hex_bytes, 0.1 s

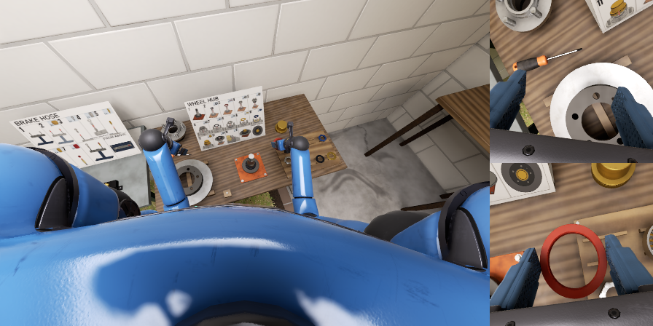R 193 774 460, -14 83 54, 97 -1 26, 71. L -320 650 365, -12 91 41, 89 28 -36, 94. Base. Camera 897, 0 92 40, 100 0 0

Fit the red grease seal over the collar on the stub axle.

8467137468567FF77B3F5800800800800800800000800800800
